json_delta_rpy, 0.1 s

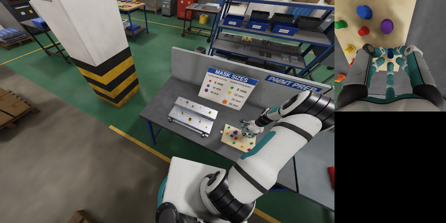R 535 -315 52, 0 1 -100, 44 -90 -1, 30, tips 0 -23 146, 22 -7 146, 13 18 146, -13 18 146, -21 -7 146. Base. Camera 14 202 866, 57 14 -81, 24 -97 0

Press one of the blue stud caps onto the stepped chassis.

{"arm": {"position": {"x": 0.2, "y": 0.1, "z": -4.7}, "grip": 0.16, "thumb": {"thumb_x": 0.0, "thumb_y": 3.8, "thumb_z": -0.2}, "index": {"index_x": -2.7, "index_y": 1.3, "index_z": -0.3}, "middle": {"middle_x": -2.4, "middle_y": -3.5, "middle_z": -1.3}, "ring": {"ring_x": 2.4, "ring_y": -2.5, "ring_z": -0.2}, "little": {"little_x": 3.1, "little_y": 1.4, "little_z": -0.3}}}
